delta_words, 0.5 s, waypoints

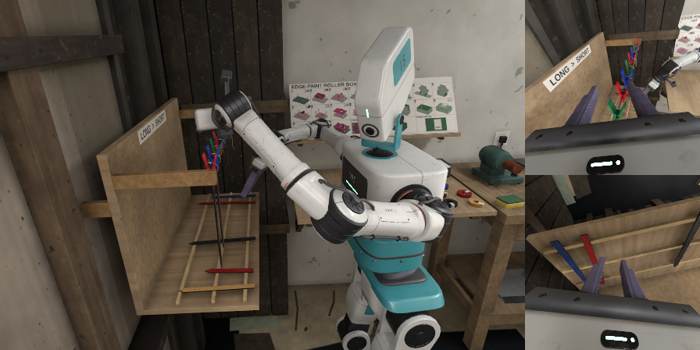R -100 612 1255, -50 86 -7, -26 -23 -94, 34. L -149 236 915, -32 36 88, 94 0 34, 64. Base. Camera 1658, -2 39 92, 100 5 0

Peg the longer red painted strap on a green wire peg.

R left 6 down 36 away 52 tipaway 14 ccw 13 L down 3 tipnear 1 tipright 1 B500500500
